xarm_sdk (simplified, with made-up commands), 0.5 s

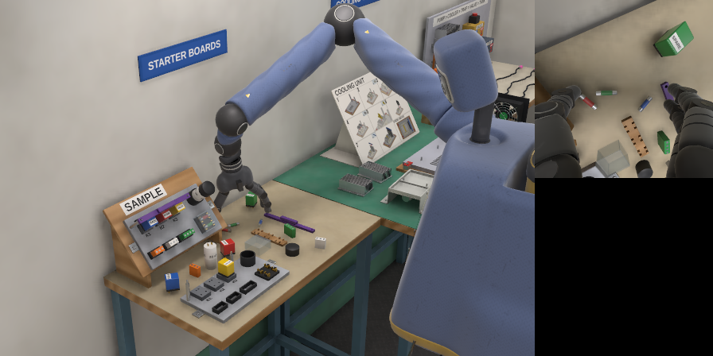R 764 -62 35, 1 -20 -98, -52 -84 17, 145, tips 0 -84 177, 15 83 178, -15 83 178. Camera -343 1392 1069, 51 -74 -45, -83 -56 -1
arm.set_servo_cartesian([764.1, -62.2, 35.5, 170.3, -6.6, -30.6])
arm.set_gripper_position(807)
arm.move_thumb(0.0, -84.3, 176.7)
arm.move_index(15.2, 82.7, 177.8)
arm.move_middle(-15.2, 82.8, 178.0)

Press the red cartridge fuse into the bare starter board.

arm.set_servo_cartesian([750.6, -65.1, 36.6, 168.3, -6.0, -30.4])
arm.set_gripper_position(806)
arm.move_thumb(0.0, -84.0, 176.8)
arm.move_index(15.2, 81.8, 178.0)
arm.move_middle(-15.2, 82.4, 177.8)
